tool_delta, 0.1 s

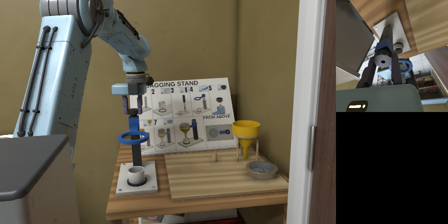R -106 198 873, -1 100 -1, 99 1 -17, 34. Base. Camera 1258, -1 23 97, 100 5 0

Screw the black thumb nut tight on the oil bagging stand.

R496501501500499523514 B500500500
